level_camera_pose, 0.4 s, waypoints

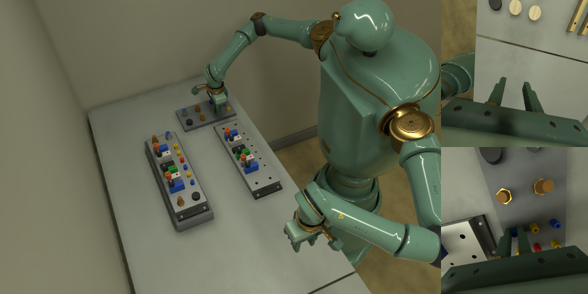R -70 1089 1150, 0 100 0, -39 0 92, 14. L 174 937 461, 0 100 0, -92 0 -39, 36. Camera 1920, -4 75 66, 100 5 0
R482772537500600500461500592014 L544734365500600500408500461036

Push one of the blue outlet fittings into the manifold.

R483767537500600500461500592000 L544734365500600500408500460036
